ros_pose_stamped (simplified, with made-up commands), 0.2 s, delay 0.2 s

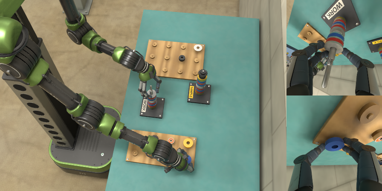R 707 -288 21, 28 41 -87, -70 70 11, 42, tips 0 -30 146, 12 29 147, -12 28 147. L 502 -14 147, 24 -43 -87, 70 70 -15, 36, tips 0 27 145, 12 -32 147, -12 -20 145. Base. Camera 672 -815 1604, -13 47 -87, 99 16 -6
right_pose: {position: {x: 0.7066, y: -0.2877, z: 0.0206}, orientation: {x: -0.357, y: 0.898, z: 0.143, w: 0.213}}
right_gripper: {position: 0.0418}
right_thumb: {thumb_x: 0.0000, thumb_y: -0.0302, thumb_z: 0.1456}
right_index: {index_x: 0.0115, index_y: 0.0294, index_z: 0.1471}
right_middle: {middle_x: -0.0115, middle_y: 0.0281, middle_z: 0.1466}
left_pose: {position: {x: 0.5017, y: -0.0136, z: 0.1468}, orientation: {x: 0.354, y: 0.900, z: -0.162, w: 0.198}}
left_gripper: {position: 0.0362}
left_thumb: {thumb_x: 0.0000, thumb_y: 0.0273, thumb_z: 0.1448}
left_index: {index_x: 0.0115, index_y: -0.0318, index_z: 0.1471}
left_middle: {middle_x: -0.0115, middle_y: -0.0202, middle_z: 0.1452}
base: {forward: 0.0000, left: 0.0000, turn_left: 0.000}

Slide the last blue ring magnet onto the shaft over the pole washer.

right_pose: {position: {x: 0.7067, y: -0.2876, z: 0.0204}, orientation: {x: -0.357, y: 0.898, z: 0.144, w: 0.212}}
right_gripper: {position: 0.0223}
right_thumb: {thumb_x: 0.0000, thumb_y: -0.0081, thumb_z: 0.1374}
right_index: {index_x: 0.0115, index_y: 0.0094, index_z: 0.1405}
right_middle: {middle_x: -0.0115, middle_y: 0.0107, middle_z: 0.1411}
left_pose: {position: {x: 0.4714, y: 0.0323, z: 0.1436}, orientation: {x: 0.352, y: 0.901, z: -0.162, w: 0.198}}
left_gripper: {position: 0.0645}
left_thumb: {thumb_x: 0.0000, thumb_y: 0.0413, thumb_z: 0.1449}
left_index: {index_x: 0.0115, index_y: -0.0396, index_z: 0.1466}
left_middle: {middle_x: -0.0115, middle_y: -0.0411, middle_z: 0.1465}
base: {forward: 0.0001, left: 0.0001, turn_left: 0.000}
